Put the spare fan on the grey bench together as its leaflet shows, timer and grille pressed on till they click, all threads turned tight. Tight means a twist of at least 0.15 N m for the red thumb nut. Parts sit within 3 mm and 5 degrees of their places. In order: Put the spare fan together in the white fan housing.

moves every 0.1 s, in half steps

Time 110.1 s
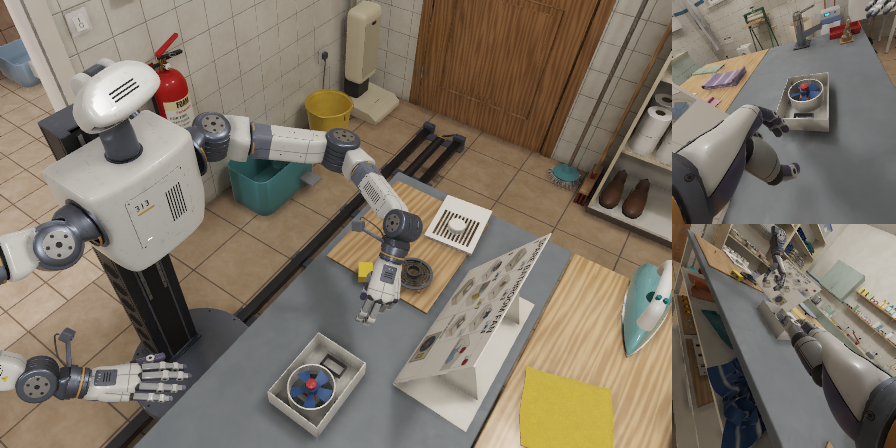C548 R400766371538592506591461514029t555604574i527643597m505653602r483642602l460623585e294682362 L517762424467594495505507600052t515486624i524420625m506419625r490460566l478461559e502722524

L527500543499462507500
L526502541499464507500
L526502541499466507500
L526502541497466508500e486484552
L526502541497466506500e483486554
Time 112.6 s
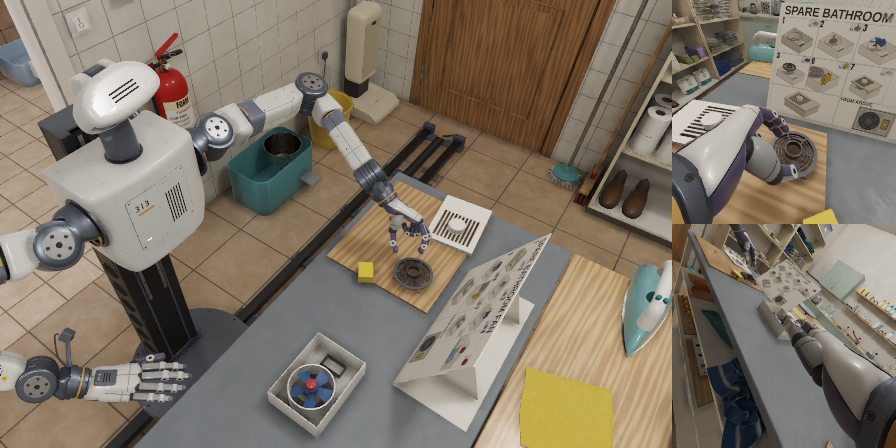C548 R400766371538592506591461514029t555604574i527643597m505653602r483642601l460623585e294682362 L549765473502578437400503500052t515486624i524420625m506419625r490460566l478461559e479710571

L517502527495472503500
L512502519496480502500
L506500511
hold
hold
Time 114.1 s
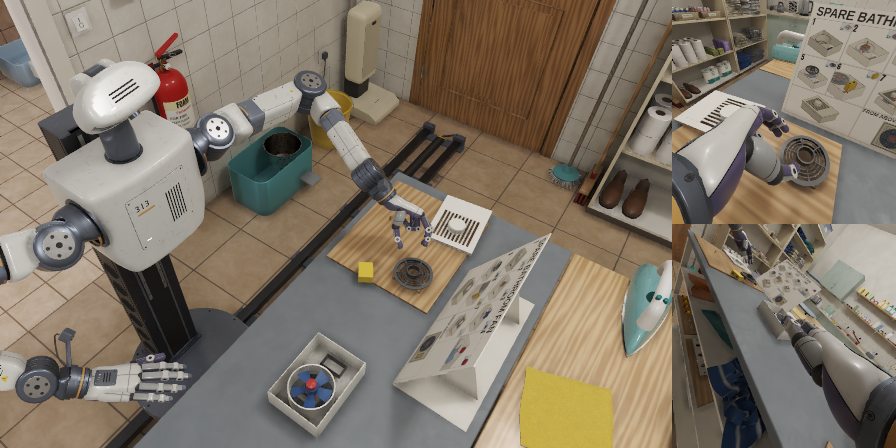C548 R400766371538592506591461514029t555604574i527643597m505653602r483642602l460623585e294682362 L552765477510576436401501485052t515486624i524420625m506419625r490460566l478461559e478709572

hold
Lm500500501
Lt500504501i499495501m499508498
Lt500513501i496486501m499521487
Lt500520500i494479500m499532468
Lt500521498i494481498m500528455
Li495489497m501515464
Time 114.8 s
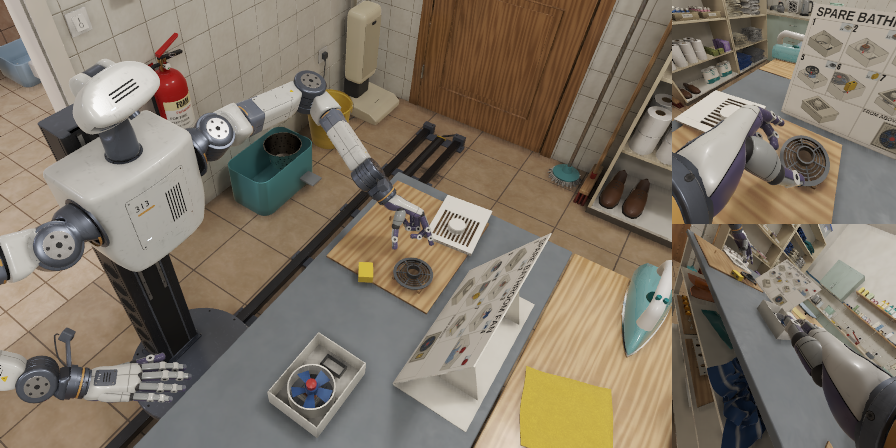C548 R400766371538592506591461514029t555604574i527643597m505653602r483642601l460623585e294682362 L552765477510576436401501485065t515505625i518398625m505452594r490460566l478461559e478709572

hold
hold
hold
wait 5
Rr500499500
Rr499503496
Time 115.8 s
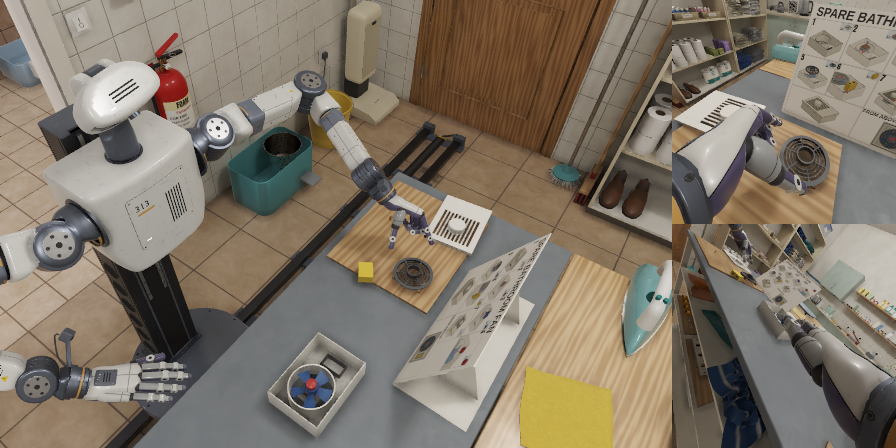C548 R400766371538592506591461514029t555604574i527643597m505653602r483640603l460623585e294682362 L552765477510576436401501485069t515512623i515399625m506456575r490460566l478461559e478709572

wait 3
Rr500503496
hold
hold
L501504497t500488501i500506500
L501508493t500483501i500511500
L502510490501498502500t500484501
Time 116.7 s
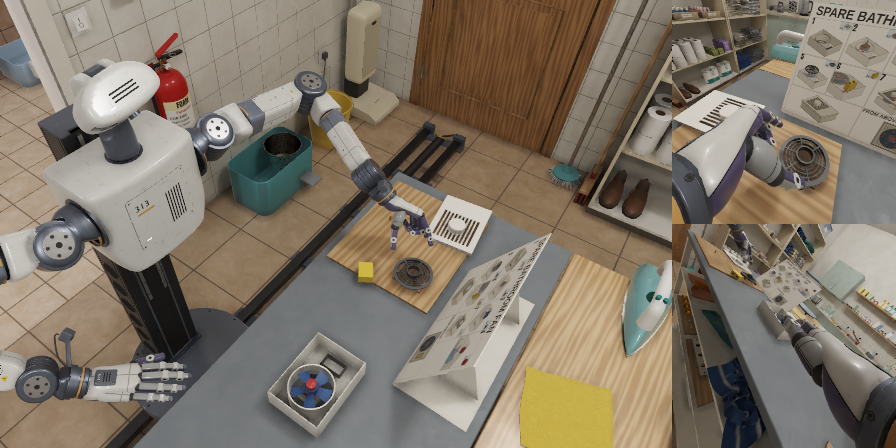C548 R400766371538592506591461514029t555604574i527643597m505653602r483642601l460623585e294682362 L552766476510576436401501485056t515502624i515405626m506456575r490460566l478461559e479710571

L502510490t500487500i500511500
L502508490t500497500i500502500
L502510490t500491500i500509500m500500498r500500499l501500499
L502510490t500495500i500504500m500500499r500500501l501500500
L502510490i500505500
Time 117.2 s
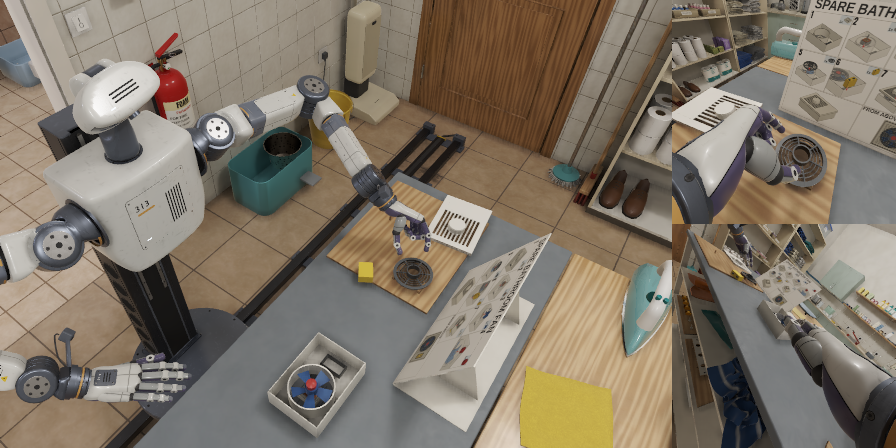C548 R400766371538592506591461514029t555604574i527643597m505653602r483642601l460623585e294682362 L553768474510576436401500485036t515488624i515417625m506456574r490460565l479461559e481712569

L502508490t500496500i500505500r500500501
L500508491t501487499i501515499m500500498r500500497l500500498
L500510491t500496500i500505500m500501500r500500499l499500500
L500510491t500504500i500497500m500500501l500500501
L503508492
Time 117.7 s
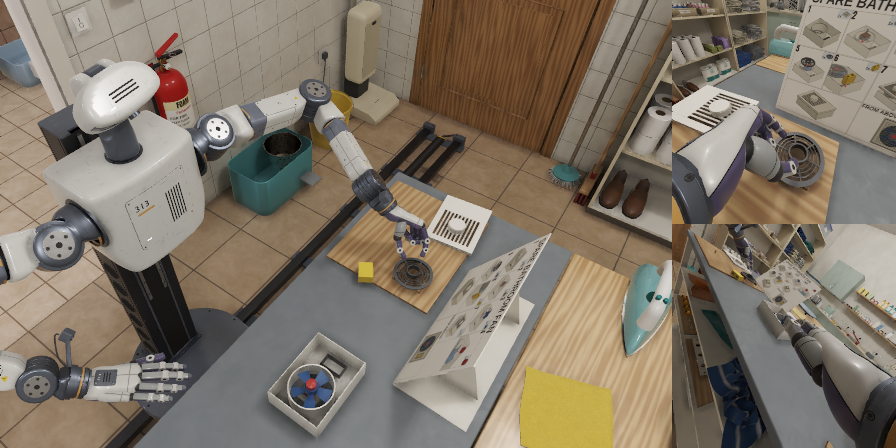C548 R400766371538592506591461514029t555604574i527643597m505653602r483642601l460623585e294682362 L553771472510576436401500484026t515481624i516425625m506457573r490460565l478461559e482714568

L503508492m500500501r500500501e507502492
L502510490t500502500e507502492
L502514486501498502500e510506488
L503530480
L504540473
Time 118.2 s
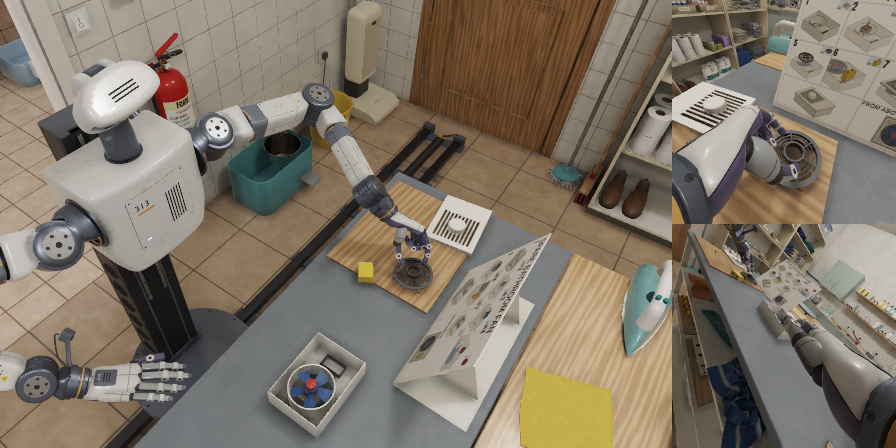C548 R400766371538592506591461514029t555604574i527643597m505653602r483642601l460623585e294683362 L553774469510577437401499484033t515487624i515420625m506457574r490460566l479461560e484716565

L502534478
L501516488
R500500500
hold
hold
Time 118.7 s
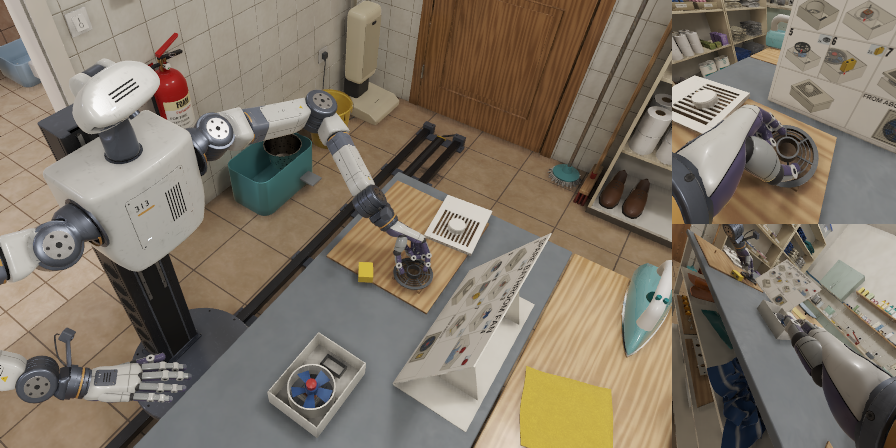C548 R400766371538592506591461514029t555604574i527643597m505653602r483642601l460623585e294683362 L553779466510577437401499484033t515487624i515420625m506457574r490460566l479461560e486719562

hold
Lt500494500i500505500
hold
L500500500
Lt500496500i500505500
Lt500496500i500505500
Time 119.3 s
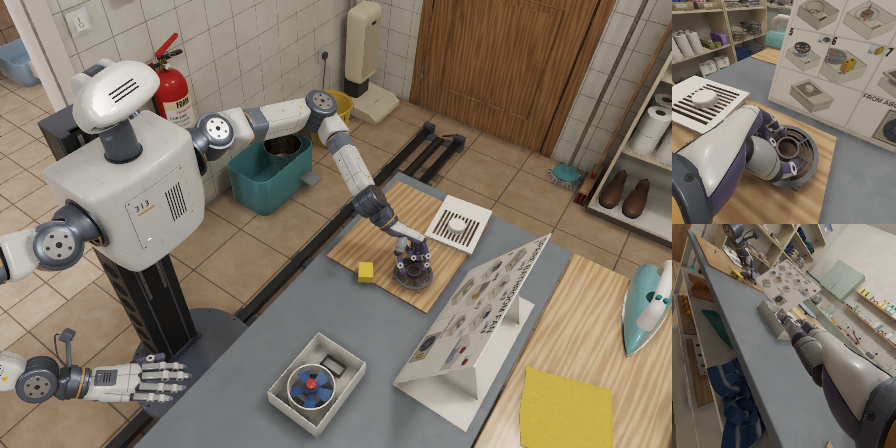C548 R400766371538592506591461514029t555604574i527643597m505653602r483642601l460623585e294683362 L554779466510577437401499484025t515481624i515425625m506457574r490460566l479461560e486719562

hold
Lt499500500
Lt500497499i500504499m500500499r500500499l500500499
Lt501492498i501508498m500500497r500500497l500500497
Ll501500497
Lt501491499i501508499m500500497r500500497
Lm500500497r500500497l501499497
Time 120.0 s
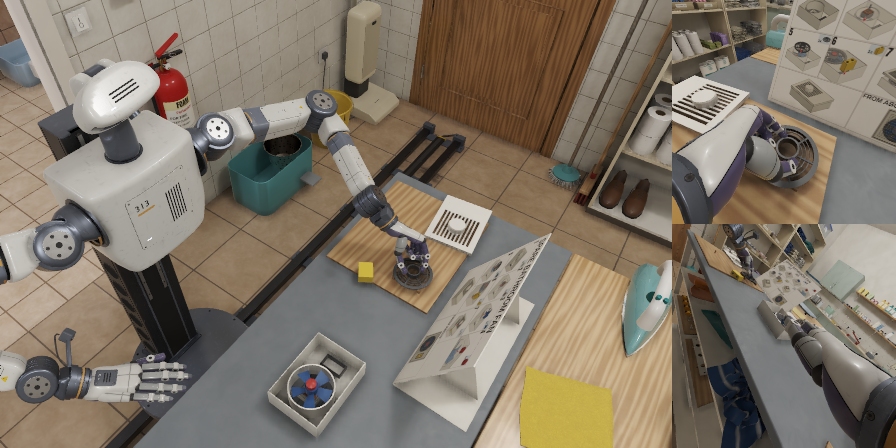C548 R400766371538592506591461514029t555604574i527643597m505653602r483642601l460623585e294683362 L554779466510577437401499484021t515479624i516429625m506457571r490460563l479461557e486719562

Lt500492499m500500497
Lm500500497r500500497
Lm500500497r500499497l500500498
L500494500
L498458496500502500500m500500497r500499497l500500498
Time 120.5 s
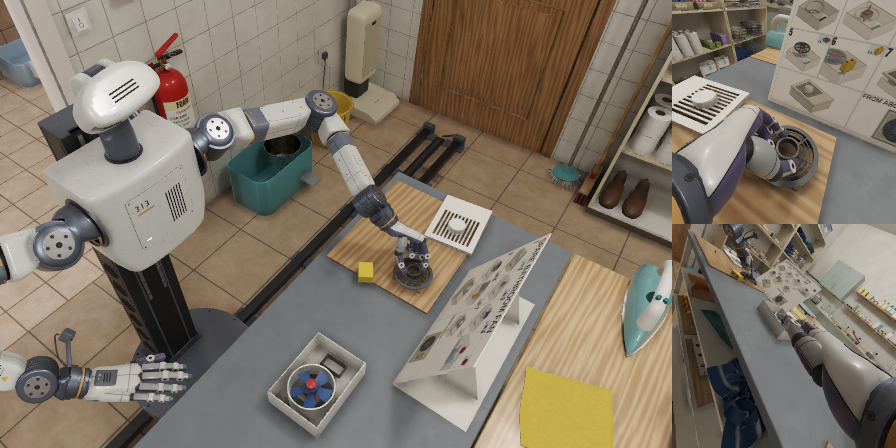C548 R400766371538592506591461514029t555604574i527643597m505653602r483642601l460623585e294683362 L554778466510577437401499484021t515478624i516429625m506457566r490459559l479460553e486719562

L493424490
L476424467499504498500
L455450444500506500500m500499498r500499499l500499499
L440478423500508500500
L434486412500508500500e526518459
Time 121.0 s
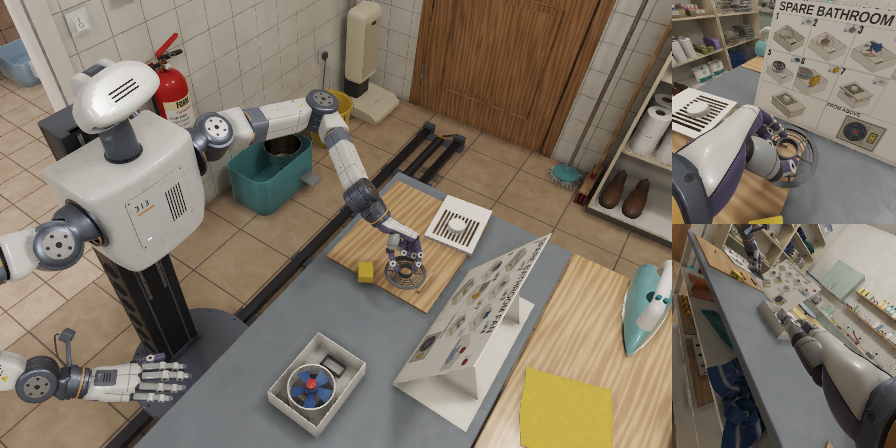C548 R400766371538592506591461514029t555604574i527643597m505653602r483642601l460623585e294683362 L544765453507577436401500488021t515478624i516429625m506456563r490458557l478459552e487717560

L430494408500508500500m500499499r499499499l500499499e530522449
L430492408500508500500e530526441
L427496407500508500500e529532435
Rr500499500 L431496410500508500500e528532432
Rr500503496 L428498409500508500500e526532424
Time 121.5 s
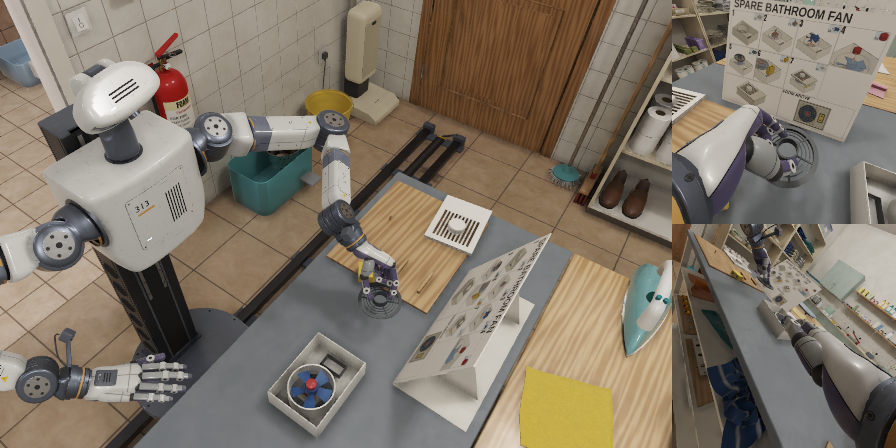C548 R400766371538592506591461514029t555604574i527643597m505653602r483640603l460623585e294683362 L526763430503577436400500495021t515478624i516429625m506455562r490458556l478458551e495724545

L431498410500508500500e523532418
L428500409500508500500e519532411
L430502408500508500500e516530409
L428504409500510500500e509528405
L431504410500508500500e504526403
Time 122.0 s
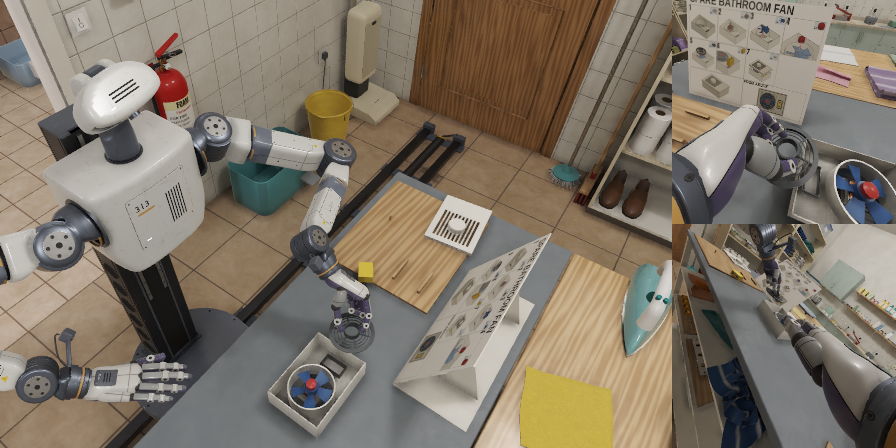C548 R400766371538592506591461514029t555604574i527643597m505653602r483642601l460623585e294683362 L508764407498577436400500503021t515478624i516429625m506455562r490458556l478458551e499732523

L429504411500508500500e498524402
L431506410500508500500e493522400
L431506410500508500500e487522401
L432504412499508498500e483516403
L443504430499506498500e483510423
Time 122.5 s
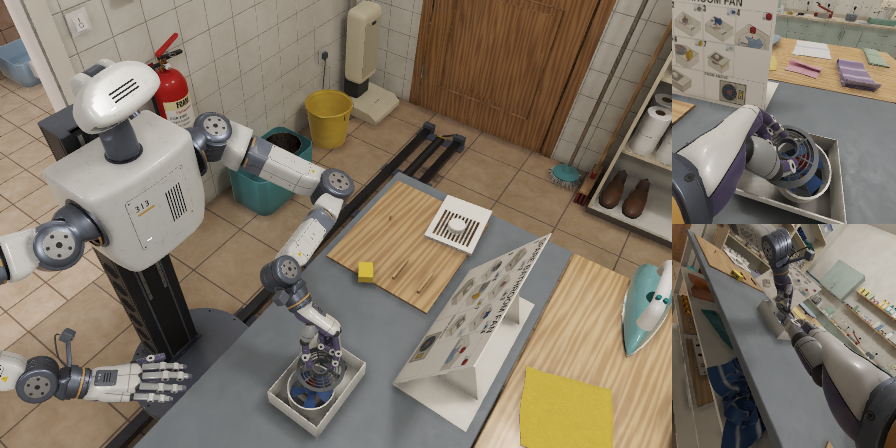C548 R400766371538592506591461514029t555604574i527643597m505653602r483642601l460623585e294683362 L490765385494577436400500509021t515478624i516429625m506455562r490458556l478458551e497737498

L459502451500504500500
L481502476
L494502492500502500500
hold
hold
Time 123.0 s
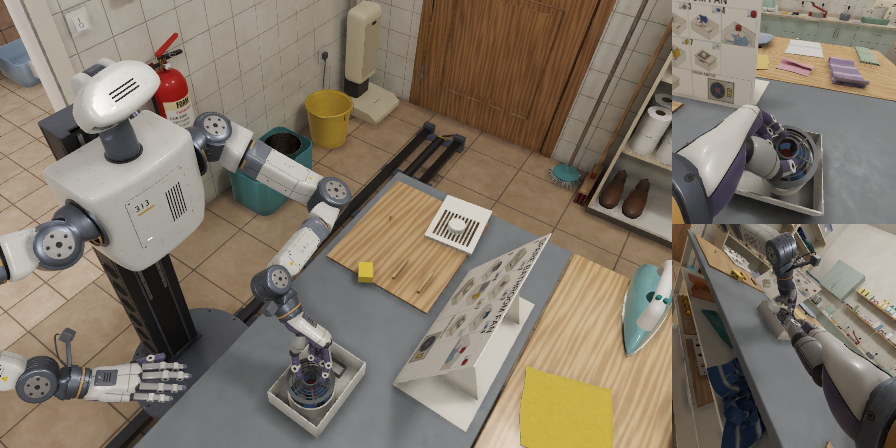C548 R400766371538592506591461514029t555604574i527643597m505653602r483642601l460623585e294683362 L486765380493577436401500511021t515478624i516429625m506455562r490458556l478458551e495738490

hold
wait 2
Rr500499500 L501502502
Rr499503496 L501506502
L502510499
L502512499t501492499i500508498r500499500
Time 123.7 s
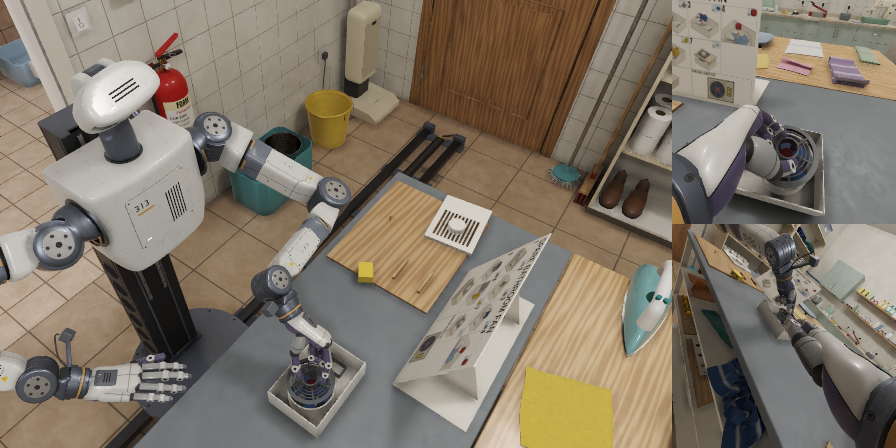C548 R400766371538592506591461514029t555604574i527643597m505653602r483641602l460623585e294683362 L486766380493577436401500511021t515478624i516429625m506455562r490458556l478458551e495739491

L500512500
Rr500503496 L500514500
L500512500
L500510500
L500510500
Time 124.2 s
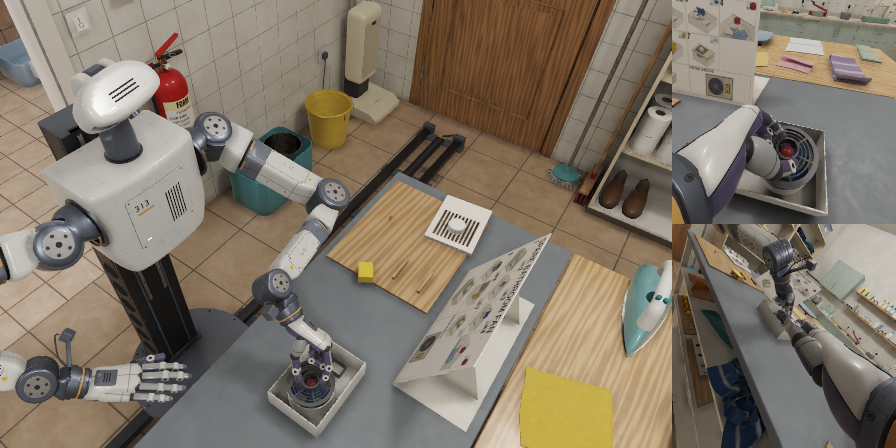C548 R400766371538592506591461514029t555604574i527643597m505653602r483642601l460623585e294683362 L486769380493577436401500511022t515479624i515429625m506455562r490457556l478458551e494740491

L500512500
L500510500
L500510500
L500510500
L500510500
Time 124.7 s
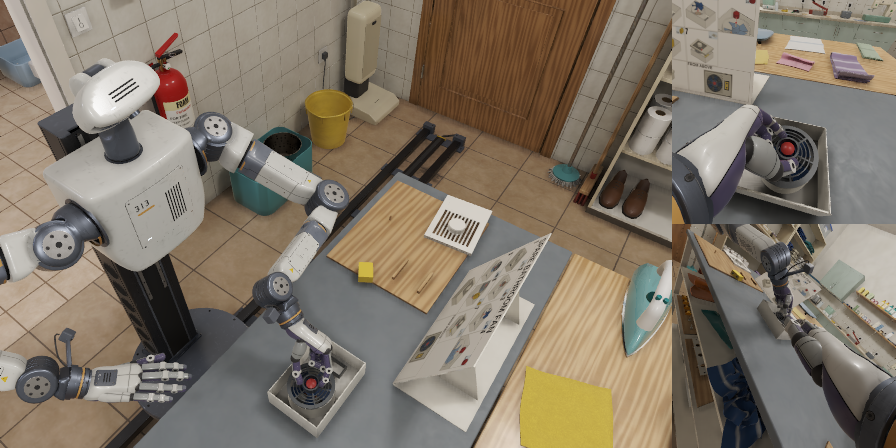C548 R400766371538592506591461514029t555604574i527643597m505653602r483642601l460623585e294683362 L486772380493577436401500511022t516479624i515429625m506455562r490457556l478458551e493742491

L500506500
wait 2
L500500500t500494499i501505499
L500498500t500498500i500502500
Lt500501500i500499500
Lt500504500i500497500
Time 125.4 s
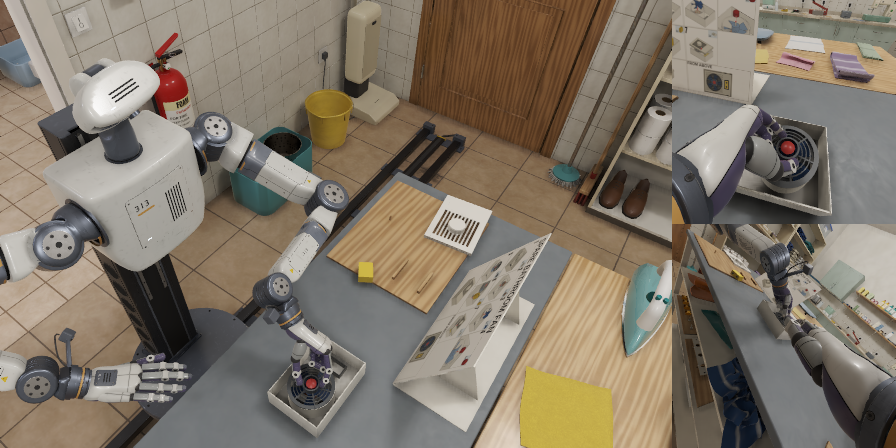C548 R400766371538592506591461514029t555604574i527643597m505653602r483642601l460623585e294683362 L486773380493577436401500511023t516479625i515428625m506455562r490457556l478458551e493742492

Lt500506500i500495500m500500501
Li500494500m500501505r500501502l500501501
Lt499503500i500496500m500501506r500502506l501502505
Lm500500506r500501504l500502504
L502482504505504497500t499508500i500492500m500500506r500503504l501501506e511480499
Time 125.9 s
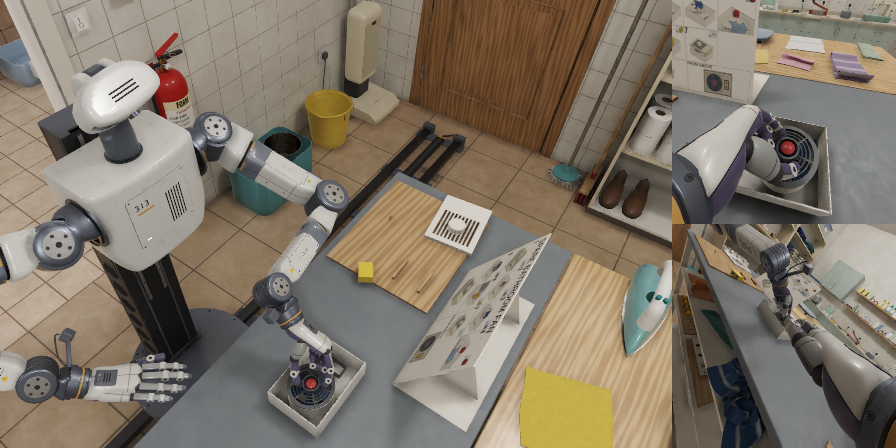C548 R400766371538592506591461514029t555604574i527643597m505653602r483642601l460623585e294683362 L486773380493577436401500511031t515485625i515422625m506456568r490459560l478460555e493742492

L503450510514514493500i500492500m500501505r500501505e524452499
L507440521521522489500m500501504l501501504e531436508
L510460537525524487500l500500502
L512484550527526486500r500500502l500500501
L513496556527526486500r500500501
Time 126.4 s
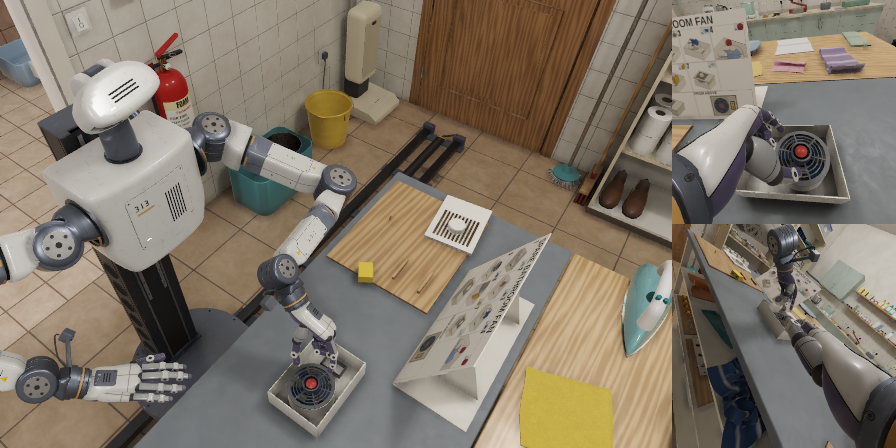C548 R400766371538592506591461514029t555604574i527643597m505653602r483642601l460623585e294683362 L488764388492587452404506528042t515493625i515414625m506457574r490460565l478461559e499730495

L512498557527526486500
L511498555527526486500
L511498555528526488500
L513498556527526486500e512460541
L513498559527526486500
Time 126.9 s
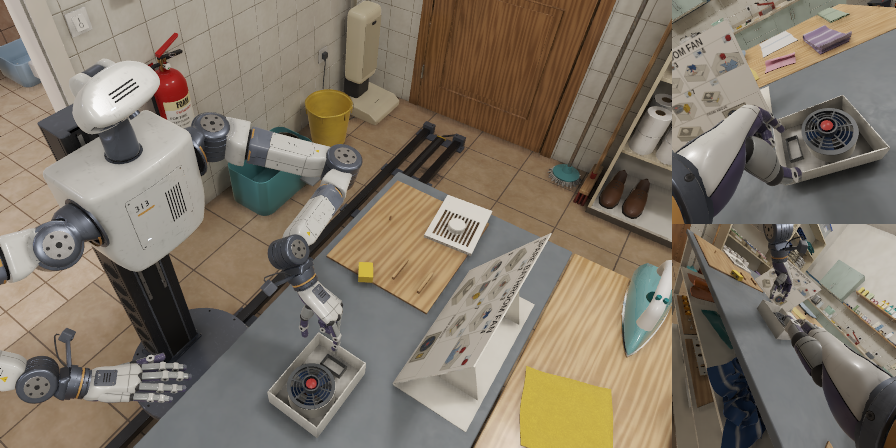C548 R400766371538592506591461514029t555604574i527643597m505653602r483642601l460623585e294683362 L491764403494597475414508551043t515493625i515414625m506457574r490460566l478461559e503722506

L512498557526526484500
L510500558525526483500
L509502556522526482500
L510502558522526482500
L510502558521526480500
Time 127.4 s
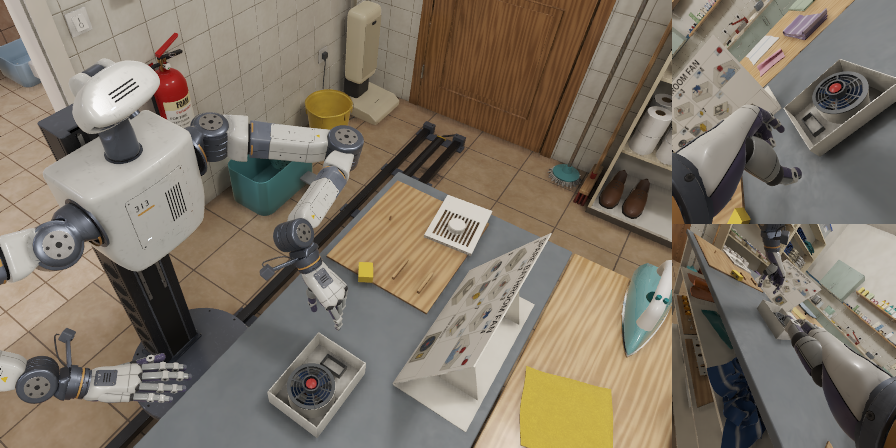C548 R400766371538592506591461514029t555604574i527643597m505653602r483642601l460623585e294683362 L494764418506600495429508570043t515493625i515414625m506457574r490460566l478461559e504715517

L509504556520526478500
L508504554518524477500e497480542
L508504554518524477500e495480543
L508504554515524477500e492482545
L508506554515524477500e490488550
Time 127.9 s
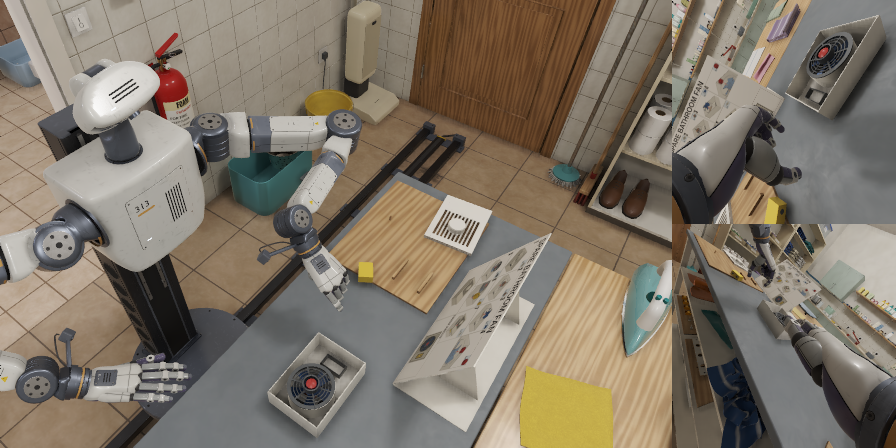C548 R400766371538592506591461514029t555604574i527643597m505653602r483642601l460623585e294683362 L497764433526596507448508585043t515493625i515414625m506457574r490460566l478461559e503711528

L508508554514526475500
L508510554511526474500
L507510557511526474500
L507510557511526474500
L507510557510526472500
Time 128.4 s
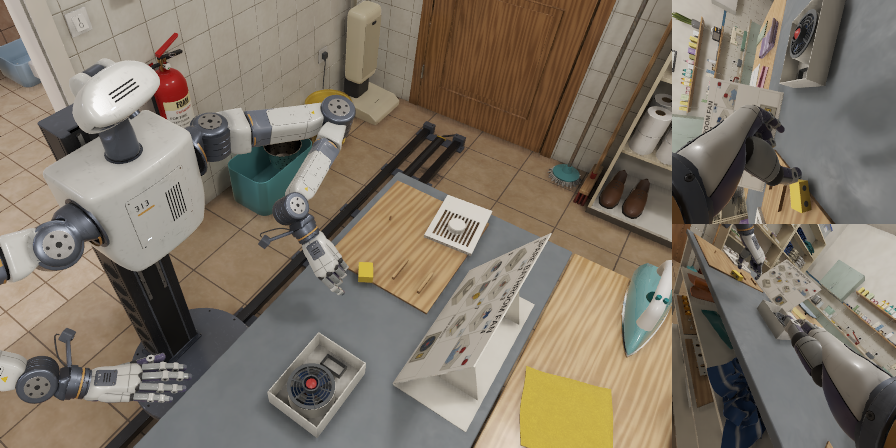C548 R400766371538592506591461514029t555604574i527643597m505653602r483642601l460623585e294683362 L500766447549587508471508595043t515493625i515414625m506457574r490460566l478461559e498710543

L506510555510526472500
L507510557510526472500
L508510559510526472500
L508510559509526473500
L507510553508522476500
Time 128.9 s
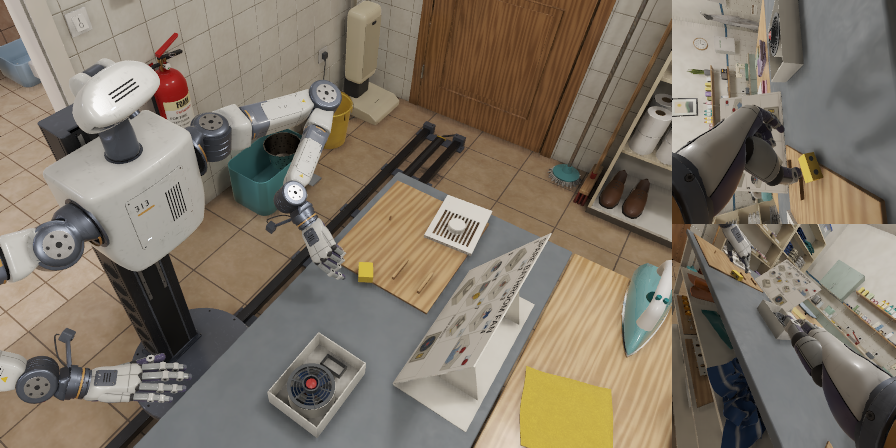C548 R400766371538592506591461514029t555604574i527643597m505653602r483642601l460623585e294683362 L503768461570571501495503600043t515493625i515414625m506457574r490460566l478461559e487709562

L506506537506518481500
Rr500499500 L503504523505512488500
Rr500503496 L503502510
hold
hold
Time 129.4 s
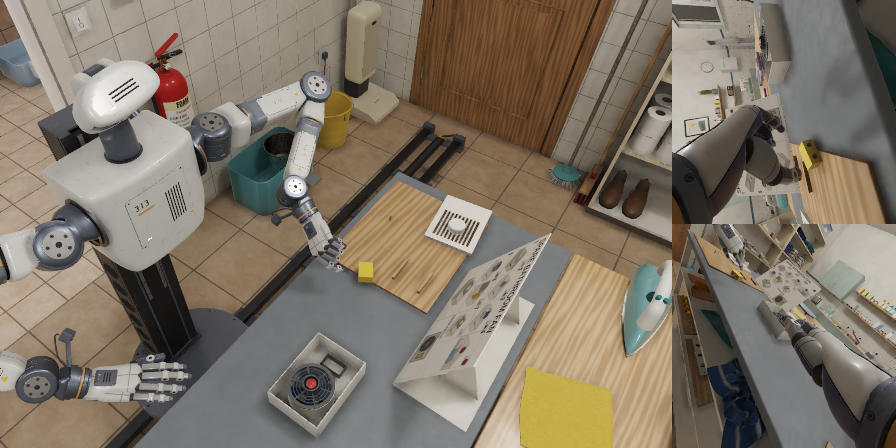C548 R400766371538592506591461514029t555604574i527643597m505653602r483641602l460623585e294683362 L504769467577564497504500600043t515493625i515414625m506457574r490460566l478461559e481708569

hold
hold
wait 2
L530532498
L559562496
L564572498
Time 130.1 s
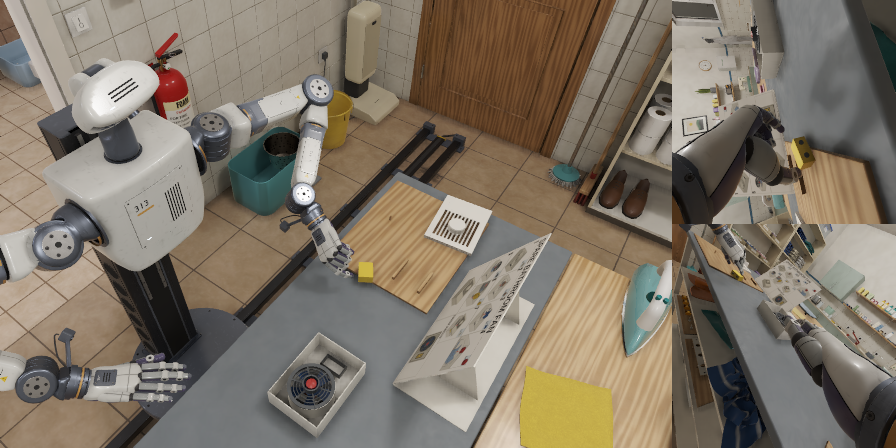C548 R400766371538592506591461514029t555604574i527643597m505653602r483642601l460623585e294683362 L511776466577564497504500600043t515493625i515414625m506457574r490460566l478461559e483710567

L549558499
L527534500
L511516499
hold
hold
hold
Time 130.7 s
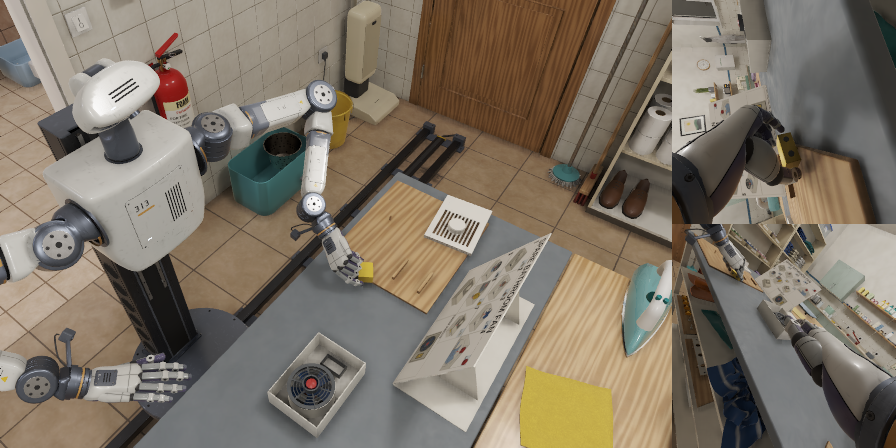C548 R400766371538592506591461514029t555604574i527643597m505653602r483642601l460623585e294683362 L516783466576564497504500600043t515493625i515414625m506457574r490460566l478461559e485712565

Lt500496500i500506500
hold
hold
Rr500499500 Lt500497500i500505500
Rr499503496 Lt500497500i500505500
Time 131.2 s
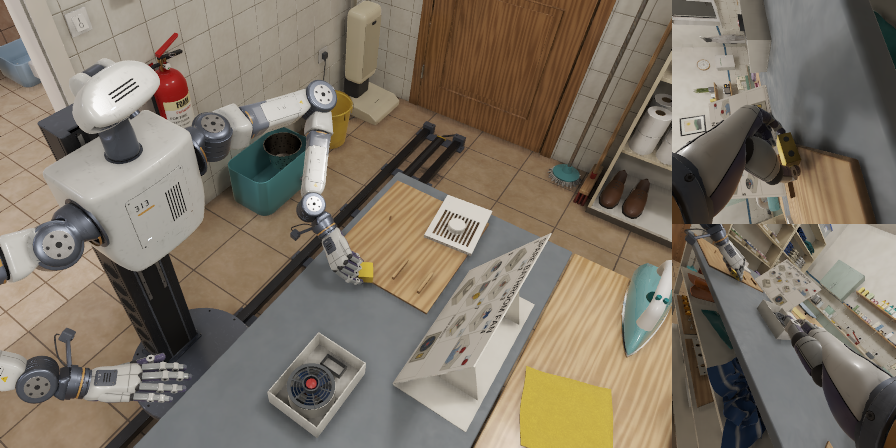C548 R400766371538592506591461514029t555604574i527643597m505653602r483640603l460623585e294683362 L516783466576564497504500600034t515489625i515422625m506457574r490460566l478461559e485712565

Lt500497500i500505500
Lt500496500i500505500
Rr500504495 Lt501496500i501504500
Lt501485498i502514498m500500498r500499498l501500498
Lt502474495i503524494m500500497r500500497
Lt502471494i503527492m500500497l501500497
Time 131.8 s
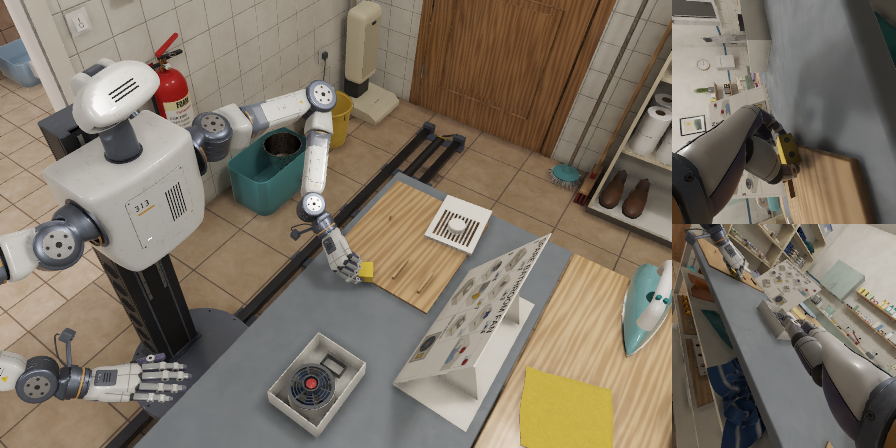C548 R400766371538592506591461514029t555604574i527643597m505653602r483642601l460623585e294683362 L516783466576564497504500600030t515486624i515425625m506456572r490460564l479461558e485712565

Rr500499500 Lt502470493i503530491m500500497r500500497
Rr500503496 Lm500500497r500500497l501500498
Lm500500497l501500498
Lm500500497r500500497l500500498
L503496501
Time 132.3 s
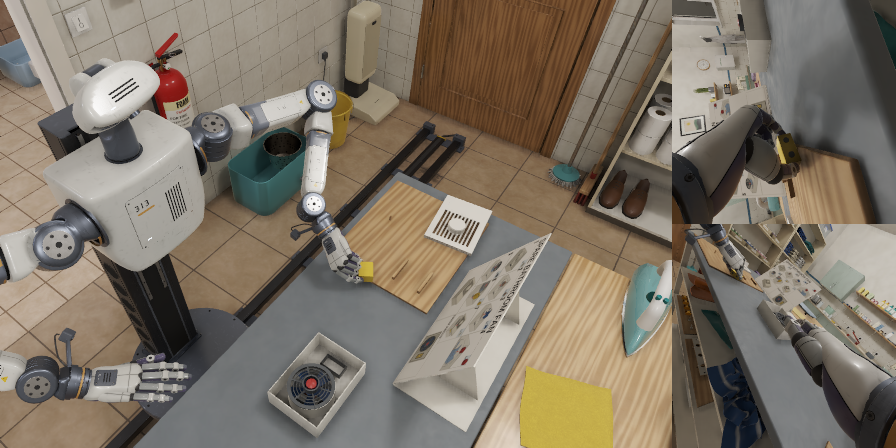C548 R400766371538592506591461514029t555604574i527643597m505653602r483642602l460623585e294683362 L516783466576564497504500600029t515485624i514426625m506456568r490460560l479461555e485712565

L505478502497496508500m500500497r500499497l500500498
L506460503497490515500
L506460503495486521500m500500497r500499498l500499498
L505474502496486522500
L510486502495486525500
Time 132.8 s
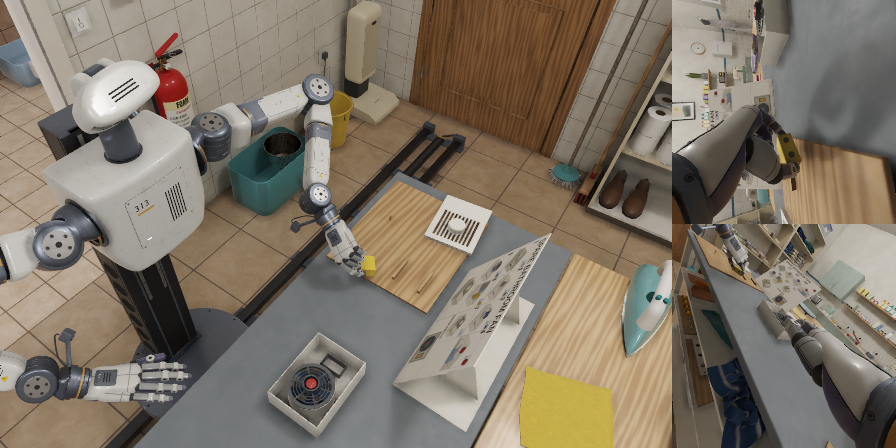C548 R400766371538592506591461514029t555604574i527643597m505653602r483642601l460623585e294683362 L517777467568574501496503600029t515485624i514426625m506456564r490459557l478460552e483709567

L513490504494484528500t501470493m500498499r500499499l500499499
L513488507493482531500
L513488507494480532500
L512488505494480532500r499499499l500499499
Re500498500 L513490504494480532500e504486498
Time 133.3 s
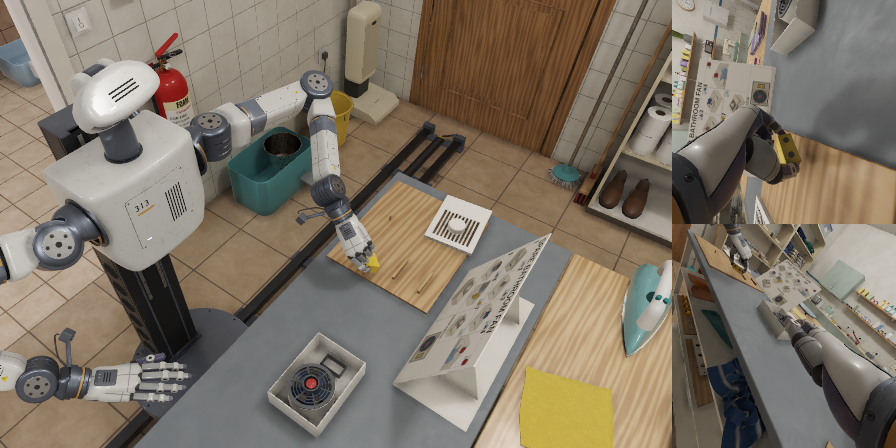C548 R400766371538592506591461514029t555604574i527643597m505653602r483642601l460623585e294683362 L520774468545589506479505598030t514485624i514426625m506454563r490458556l478459551e483706567

L512490505492482531500e502486499
L513490507490482532500
L511494508490480532500
Rr500499500 L513494507489480531500
Rr499503496 L513496507488482529500
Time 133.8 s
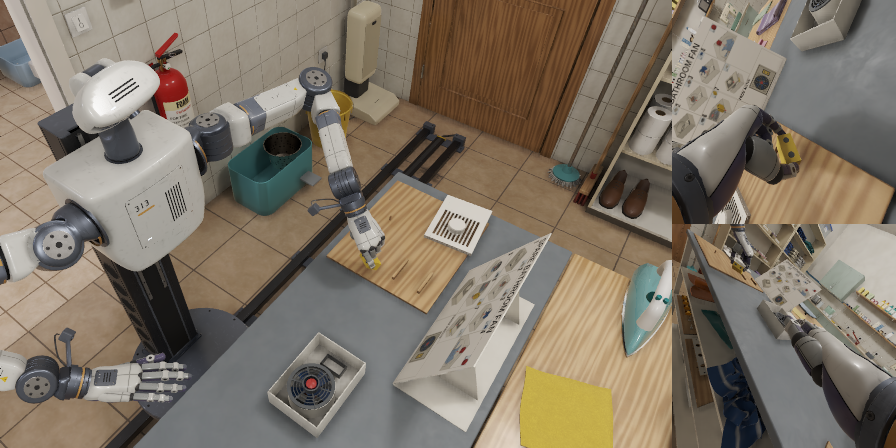C548 R400766371538592506591461514029t555604574i527643597m505653602r483641602l460623585e294682362 L522773470518598503462504592030t514485624i514426625m506454563r490458556l478458551e483704568

L514496509486482530500
L514496509486482530500
L514496509485480528500
Rr500503496 L514498509483480527500
L512502510483480527500
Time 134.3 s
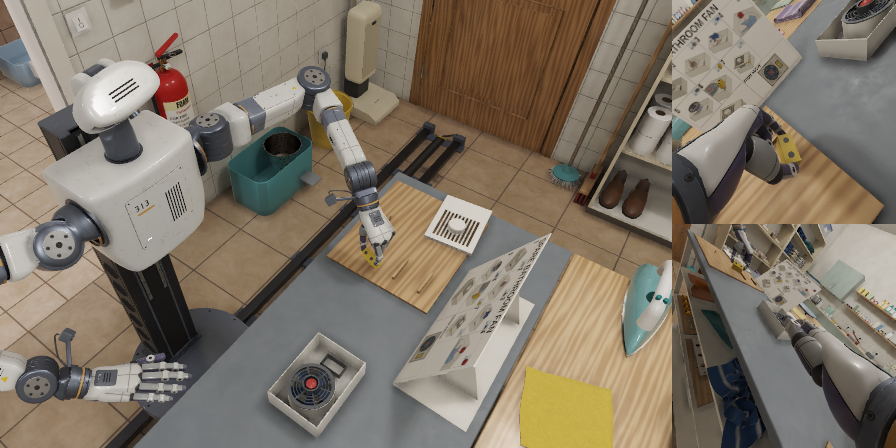C548 R400766371538592506591461514029t555604574i527643597m505653602r482642601l460623585e294682362 L524772471493599491446504584030t514485624i514426625m506454563r490458556l478458551e482704569

L510504511481482528500
L510504511480482526500
L513504511480480526500
L512504510480480526500
L510504511481482524500
